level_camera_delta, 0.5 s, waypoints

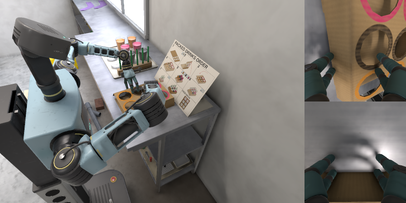R 0 793 682, -1 100 1, -89 0 -46, 84, tips 18 -50 132, 19 50 131, -19 50 131, -19 -50 131. L -118 768 891, 21 90 -39, 42 -45 -79, 88, tips 19 52 131, 19 -52 131, -19 -53 131, -19 53 131. Base. Camera 1698, 1 70 71, 100 -1 0

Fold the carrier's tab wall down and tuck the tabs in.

R500500500i500500500m500501500r500500501 L509496483490500495499t500500500i500501500m500501500r500499500 B500500500
